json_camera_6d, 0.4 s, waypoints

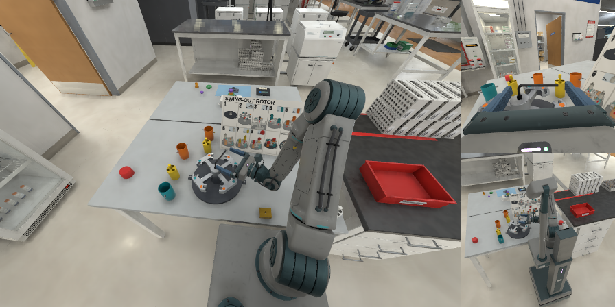R -22 23 698, -87 -38 32, 49 -66 56, 110. Base. Head 6 50. Camera 689, 0 -64 -76
{"arm": {"position": [-0.022, 0.023, 0.698], "rotation": [0.002, -0.646, -0.764, 0.492, -0.664, 0.563], "gripper": 0.110}, "base": [0.000, 0.000, 0.000], "head": [0.105, 0.871]}

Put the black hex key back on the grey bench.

{"arm": {"position": [-0.037, 0.022, 0.707], "rotation": [0.002, -0.646, -0.763, 0.500, -0.661, 0.560], "gripper": 0.110}, "base": [0.000, 0.000, 0.000], "head": [0.105, 0.871]}
